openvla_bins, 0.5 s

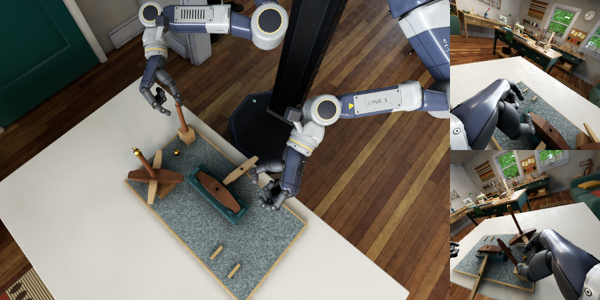R -142 -116 717, 58 77 26, -72 63 -29, 12, tips 15 27 124, 15 66 126, 6 43 74, -10 40 66, -22 39 59. L 68 98 621, -78 43 45, -24 -87 42, 18, tips 17 -24 106, 17 -70 107, 6 -43 74, -10 -40 66, -21 -39 59. Base. Camera 733, -2 -43 -90

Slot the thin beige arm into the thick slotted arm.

128 128 128 128 128 128 33 128 128 128 128 128 128 128 128 128 128 128 128 128 128 128 128 117 149 133 127 104 49 128 128 128 128 128 128 128 128 128 128 128 128 128 128 128 128 128 128
